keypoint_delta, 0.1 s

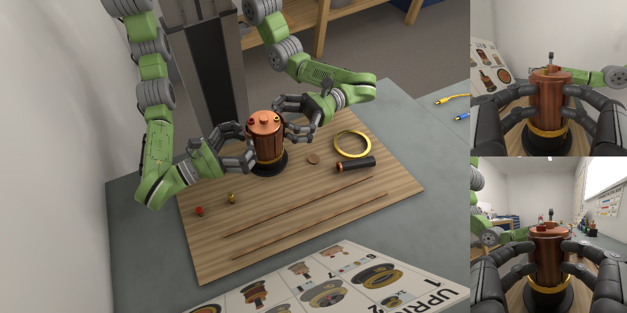R -29 491 397, 88 -7 46, 46 -4 -89, 34, tips 18 -26 130, 18 25 130, -18 25 131, -18 -25 131. L 43 491 430, -88 -6 -47, -47 -4 88, 34, tips 19 26 131, 18 -24 130, -18 -24 130, -18 26 130. Base. Camera 620, -11 81 57, 99 13 0

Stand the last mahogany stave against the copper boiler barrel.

R503500497506504490493508518t500502500i500496498m500496499r500506498 L498500503507506483494503510t500498499i500503499m500504499r500495499 B500500500
